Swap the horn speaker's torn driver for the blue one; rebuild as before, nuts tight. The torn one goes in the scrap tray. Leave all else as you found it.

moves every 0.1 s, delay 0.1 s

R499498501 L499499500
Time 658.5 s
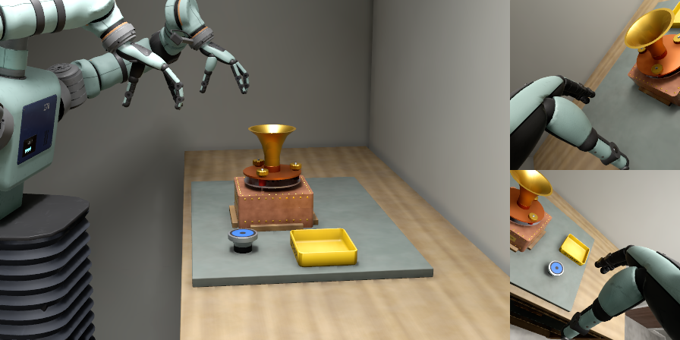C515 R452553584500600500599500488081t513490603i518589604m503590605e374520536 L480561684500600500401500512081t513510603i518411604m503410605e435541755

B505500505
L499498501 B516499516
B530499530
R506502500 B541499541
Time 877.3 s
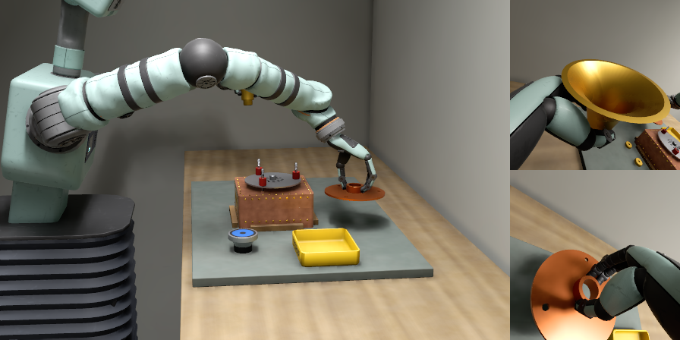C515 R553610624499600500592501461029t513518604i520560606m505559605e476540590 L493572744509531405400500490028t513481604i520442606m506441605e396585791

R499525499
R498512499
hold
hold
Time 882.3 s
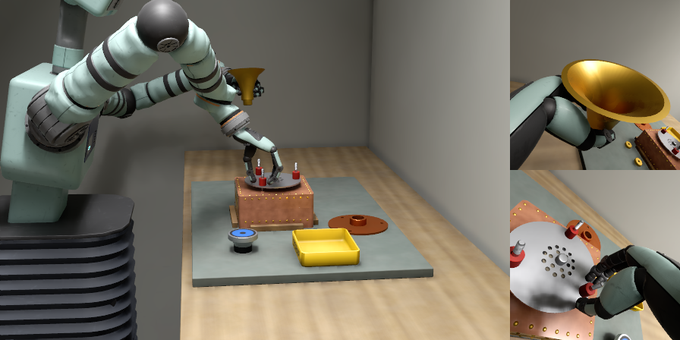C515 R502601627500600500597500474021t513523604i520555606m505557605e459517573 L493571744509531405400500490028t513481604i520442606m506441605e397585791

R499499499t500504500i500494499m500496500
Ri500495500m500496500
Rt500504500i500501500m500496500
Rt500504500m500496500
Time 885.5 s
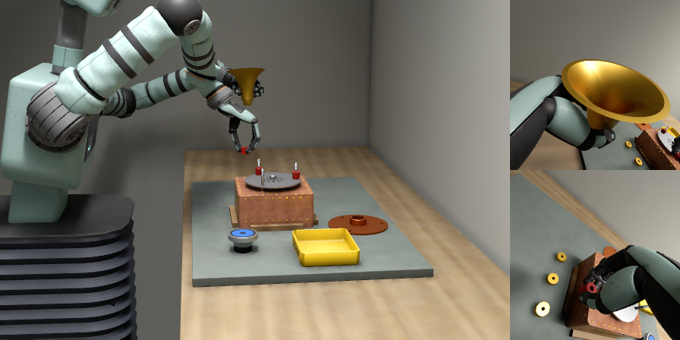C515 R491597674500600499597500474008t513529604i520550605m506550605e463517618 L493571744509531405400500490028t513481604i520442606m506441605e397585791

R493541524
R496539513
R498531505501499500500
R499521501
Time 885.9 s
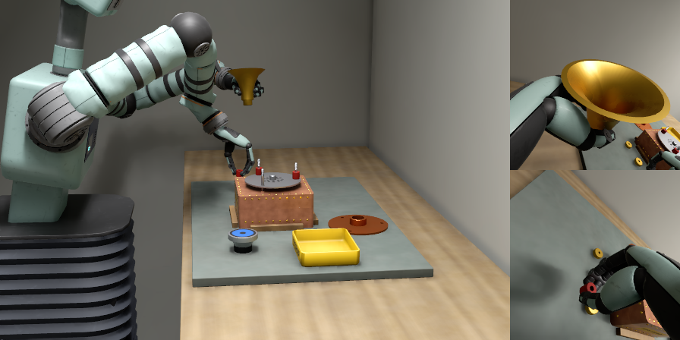C515 R488615684500600499597500474008t513529604i520550605m506550605e466528630 L493572744509531405400500490028t513481604i520442606m506441605e397585791

R499511499t501507498m499497499
R499502499501500500500t501505499i500495499m499498499
hold
Rm500498499
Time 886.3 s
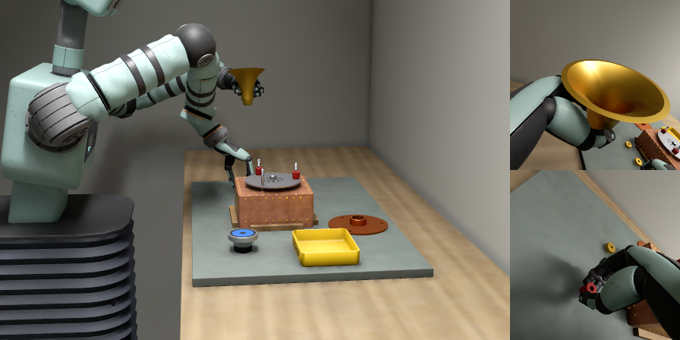C515 R488620684500600500597500475009t513529604i520549605m505550605e467530630 L493571744509531405400500490028t513481604i520442606m506441605e397585791

Rt501507498
R499499498
R499501498
R499506499
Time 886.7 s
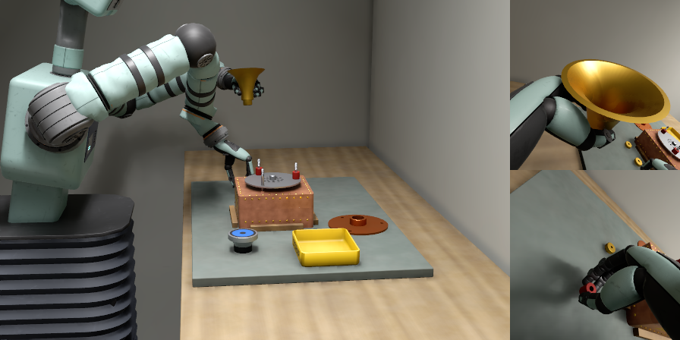C515 R488620684500600500597500475008t513529604i520549605m505550605e467531630 L493571744509531405400500490028t513481604i520442606m506441605e397585791

R499508499
R499506499
R499503499t501504499i499498499m500499500
R499501499t500499500i500499500m500499500
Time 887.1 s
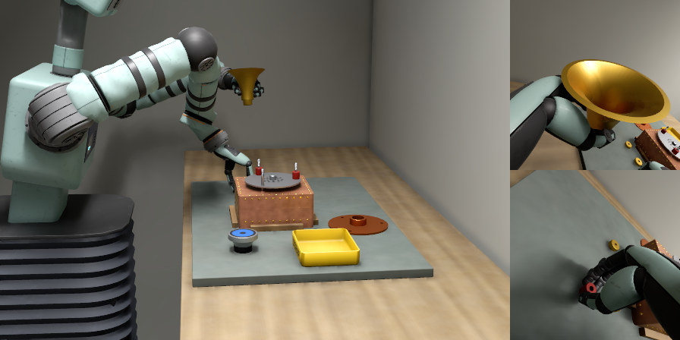C515 R488623684500600500597500475008t513529604i520549605m505550605e467533631 L493572744509531405400500490028t513481604i520442606m506441605e397585791

Ri500501500m500501500
Rt500498500i500502500m500502500
Rt500498500i500503500m500503500
Rt500497500i500503500m500504500
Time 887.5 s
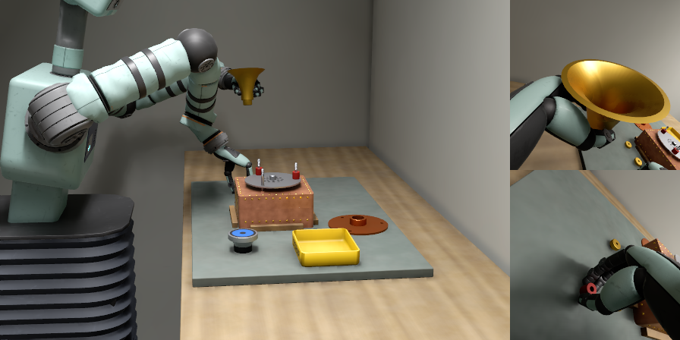C515 R488623684500600500597500475012t513526604i520551605m505551605e468533631 L493571744509531405400500490028t513481604i520442606m506441605e397585791

Rt500494500i500508500m500507500
hold
Rt500496500
hold
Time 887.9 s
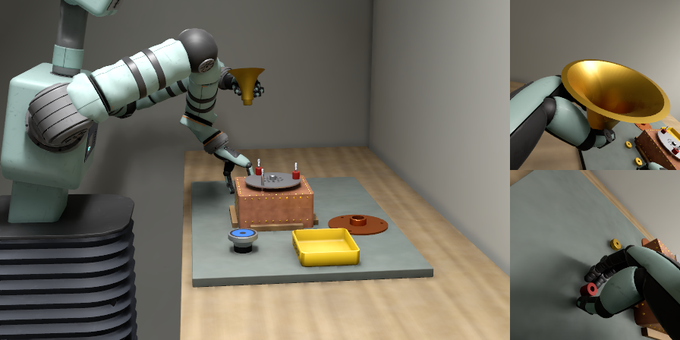C515 R488624684500600500597500475024t513521604i520558605m505558605e468533631 L493571744509531405400500490028t513481604i520442606m506441605e397585791

hold
R499490499t500499500
R499481498
R500475495
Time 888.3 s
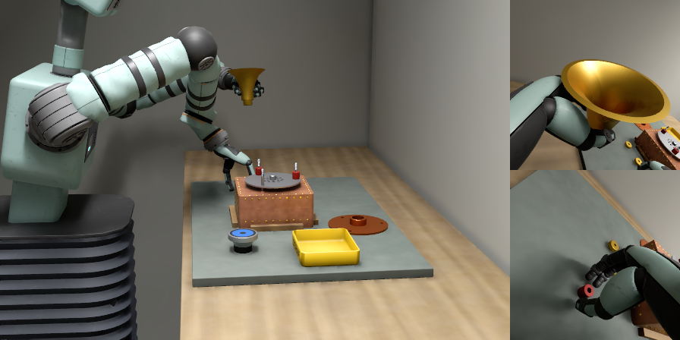C515 R488620684500600500597500475027t513520604i520559605m505559605e467530630 L493572744509531405400500490028t513481604i520442606m506441605e397585791

R502470490
R505464481
R508459472
R510457464
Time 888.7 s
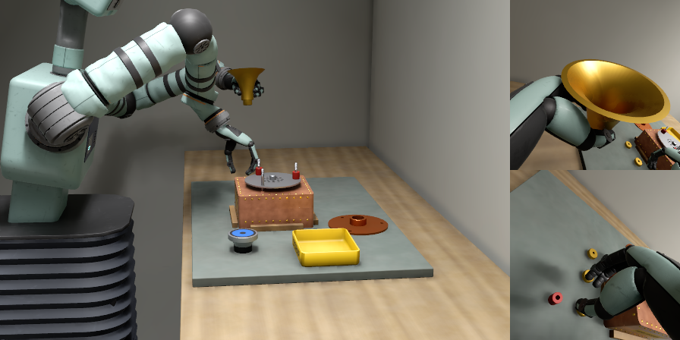C515 R491605677500600501597500475027t512520604i520559605m505559605e465520619 L493572744509531405400500490028t513481604i520442606m506441605e397585791

R512459459 Lt502488498i500506499m499507498
R513466457
R512473458
R511483464
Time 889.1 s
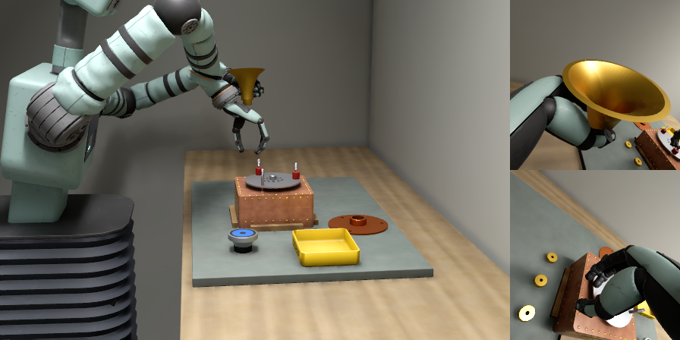C515 R497590659500600501597501475027t512520604i520559605m505559605e461511599 L493571744509531405400500490028t514482605i520442606m505441605e397585791

R509493470
R506504479
R503512488
R501509494
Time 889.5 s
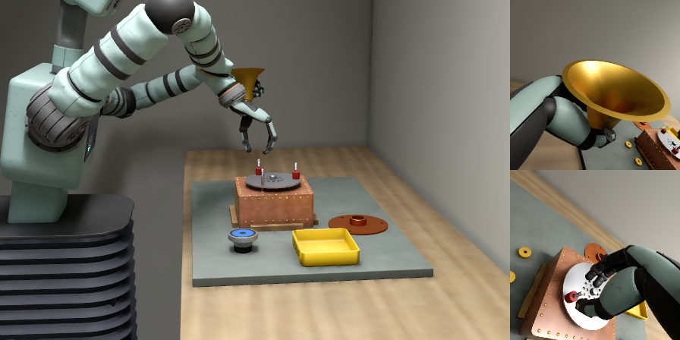C515 R500591649500600500597500475027t512520604i520559605m505559605e461511591 L493571744509531405400500490028t514482605i520442606m505441605e397585791

hold
hold
hold
R498506499
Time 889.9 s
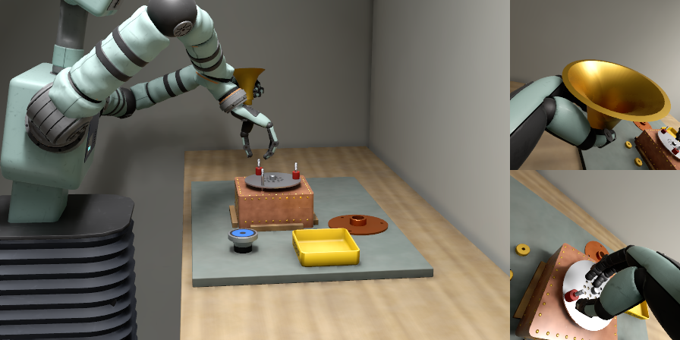C515 R500592649500600500597500475027t512520604i520559605m505559605e461512591 L493571744509531405400500490028t514482605i520442606m505441605e397585791

R499514500 Lt500487497i500506498
R499515500500500499500
R499513500
R498510499
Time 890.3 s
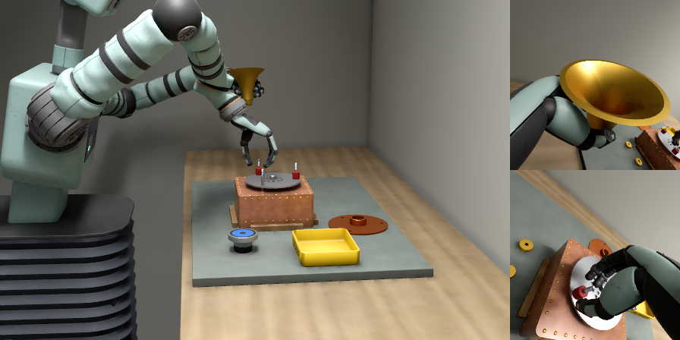C515 R500599649500600500597500475027t512520604i520559605m505559605e463515593 L493572744509531405400500490028t513482604i521442605m505441605e397585791

R498506499t500503500i500497500m500498500
R499503499t500505500i500494500m500496500
Rm500496500
Rt500504500i499494500m500495500
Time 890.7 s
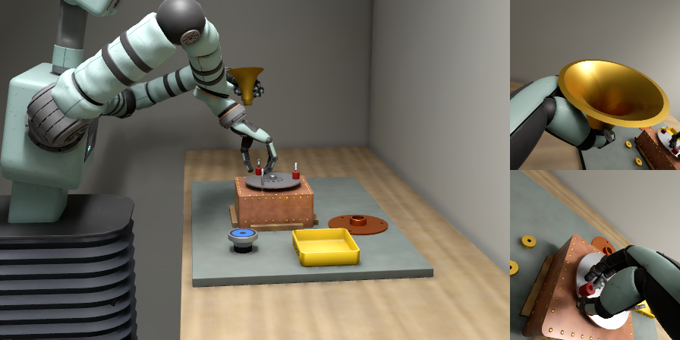C515 R500601649500600500597500475019t513523604i521554606m505556605e464516594 L493571744509531405400500490028t513482604i521442605m505441605e397585791

Rt500504500i499494500m500495500
Rt500504500i500494500m500495500
Rt500504500i500494500m500495500
Rt500504500i500499499m500497500
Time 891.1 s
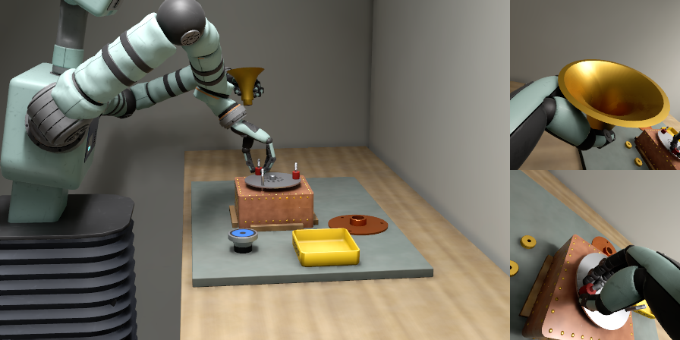C515 R500601649500600500597500475010t513527605i520549606m505551605e464516593 L493571744509531405400500490028t513482604i521442605m505441605e397585791

Rt500501500i499497499m500499500
Rt501505498i499495498m500498498
Rt501509497i499493498m500496498
Rt501510496m500495497
Rt501510497i498493498m500495498
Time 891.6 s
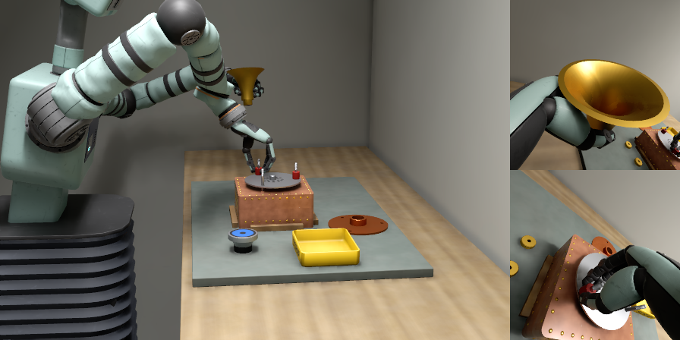C515 R500601649500600500597500475008t513529604i521548606m505550605e464516594 L493572744509531405400500490028t513482604i521442605m505441605e397585791

Lt502487497
hold
hold
R498493499
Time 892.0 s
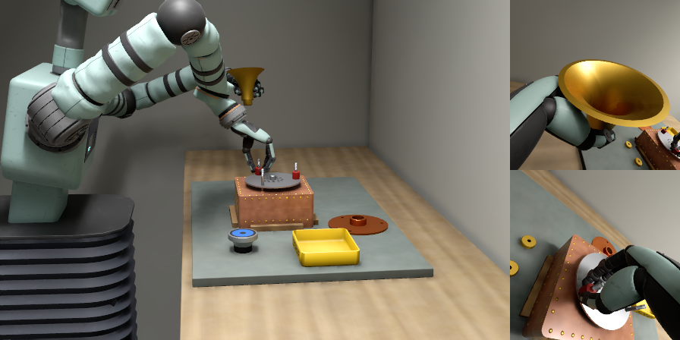C515 R500601649500600500597500475008t513529604i520548606m505550605e464516594 L493571744509531405400500490028t513482604i521442605m505441605e397585791

R498487499
R498484499
R498483499
R498484498
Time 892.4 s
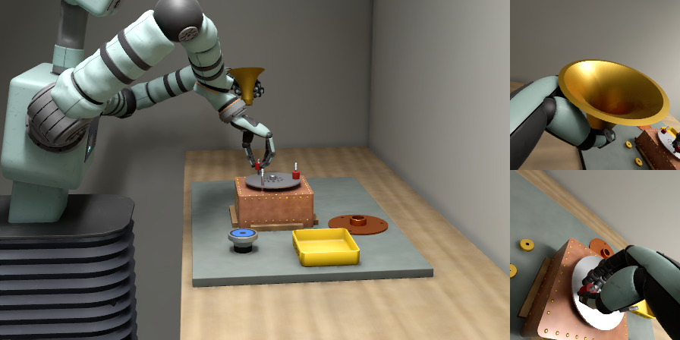C515 R500596649501600500597500475008t513529604i520549606m505550605e462513592 L493572744509531405400500490028t513482604i521442605m505441605e397585791

R499484499
R499484504
R500485511
R502492524
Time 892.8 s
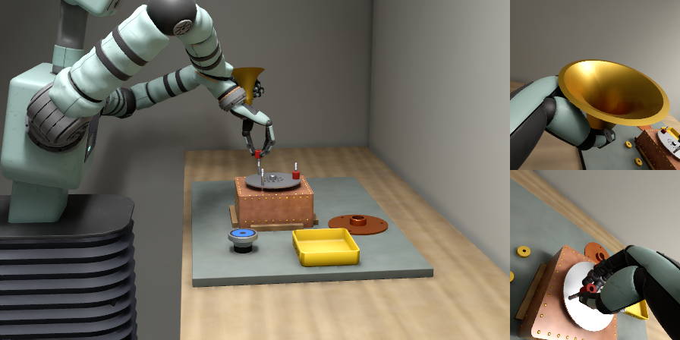C515 R500590651500600500597500475008t513529604i520548606m505550605e460511593 L493571744509531405400501490028t513482604i521442605m505441605e397585791

R504501536
R504512546
R505522550
R504533546
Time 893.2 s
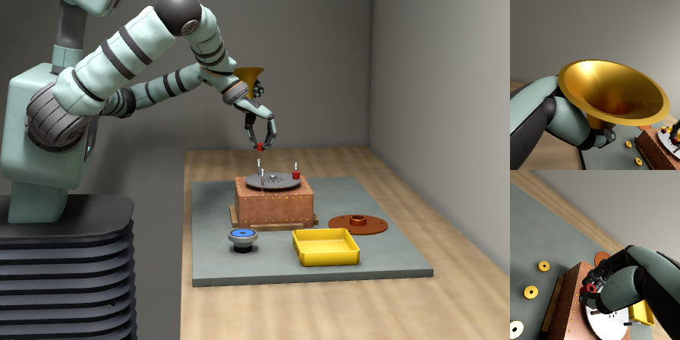C515 R502593668500600500597500475008t513529604i520548606m505550605e464516612 L493572744509531405400500490028t513482604i521442605m505441605e397585791

R503540539
R502543528
R501541516
R500533507
